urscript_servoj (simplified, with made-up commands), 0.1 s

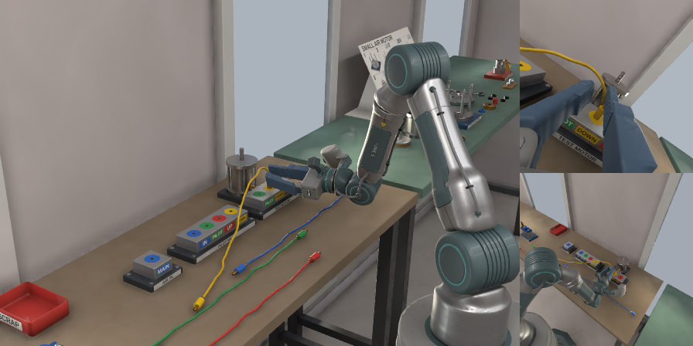R joints 52 31 128 137 73 -4, 531 -389 952, 98 -21 -3, -19 -93 30, 21. Torso joints 46. Camera 169 1268 1664, 21 -90 -39, -97 -23 0
servoj([0.9153, 0.5462, 2.2254, 2.3945, 1.2718, -0.0631])
rq_move(196)
set_torso([0.046])

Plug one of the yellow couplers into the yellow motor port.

servoj([0.9192, 0.5414, 2.2330, 2.3599, 1.2924, -0.0443])
